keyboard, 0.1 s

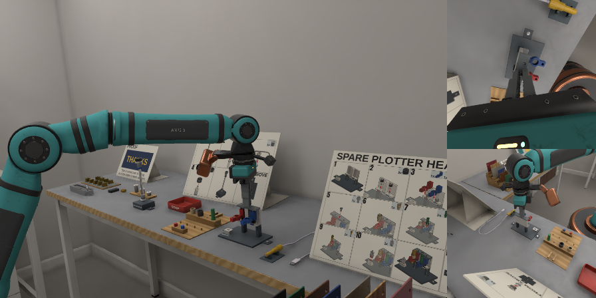R 42 378 1148, 0 100 0, -29 0 -96, 8. Camera 491, -1 18 98, 100 8 0

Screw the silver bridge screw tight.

> e11 x8
